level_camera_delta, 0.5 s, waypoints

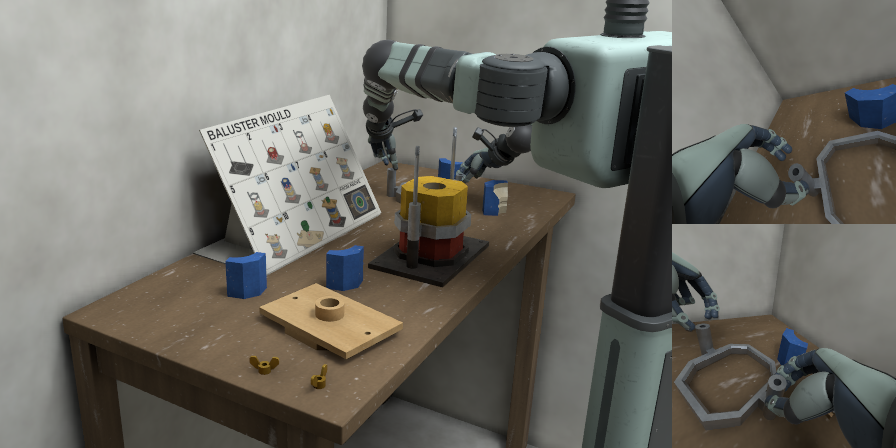R 309 541 1697, -59 80 4, 6 0 100, 14, tips 13 26 104, 21 53 105, 5 53 104, -8 36 47. L 141 511 1744, 31 95 8, 24 0 -97, 38, tips 13 -14 104, 20 -65 105, 5 -65 105, -8 -34 56. Base. Camera 598, 0 36 93, 100 0 0

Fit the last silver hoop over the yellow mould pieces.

R500500500500500500486t501515495i497489497m500494498r500500500 L499528499500500500495t500498500i500502500m500502500r500500500 B500500500
